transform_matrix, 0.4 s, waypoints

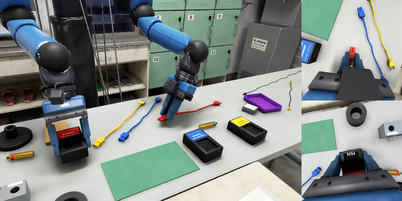R 465 -193 854, 40 -4 -91, -9 -100 0, 65. L 445 125 837, 2 -46 -89, -100 -5 0, 19. Base. Camera 927 -276 1225, -72 50 -48, 55 83 3
right matrix: 0.910 -0.093 0.403 0.465 -0.084 -0.996 -0.041 -0.193 0.405 0.003 -0.914 0.854; gripper: 0.065
left matrix: 0.047 -0.999 0.023 0.445 -0.885 -0.052 -0.462 0.125 0.463 0.002 -0.887 0.837; gripper: 0.019
base: 0.000 0.000 0.000

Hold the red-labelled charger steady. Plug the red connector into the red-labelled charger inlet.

right matrix: 0.877 -0.309 0.367 0.487 -0.284 -0.951 -0.122 -0.123 0.387 0.003 -0.922 0.864; gripper: 0.055
left matrix: 0.272 -0.953 0.135 0.441 -0.855 -0.304 -0.420 0.116 0.441 -0.001 -0.897 0.847; gripper: 0.000
base: 0.000 0.000 0.001
